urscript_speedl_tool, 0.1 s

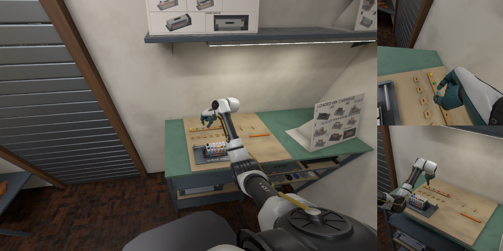R 109 545 575, -3 100 2, -74 -4 67, 5, tips 15 32 124, 16 61 126, 7 42 70, -10 41 62, -22 40 57. Base. Camera 665, 0 69 72, 100 0 0

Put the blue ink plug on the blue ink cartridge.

speedl(in_tool([-0.094, 0.082, 0.122, 0.00, 0.00, 0.00]), a=5)
rq_move(241)
set_thumb([0.000, 0.000, 0.000])
set_index([0.000, 0.000, 0.000])
set_middle([0.000, 0.000, 0.000])
set_ring([0.001, 0.001, 0.011])
set_little([0.002, -0.004, 0.016])
set_base([0.000, 0.000, 0.00])
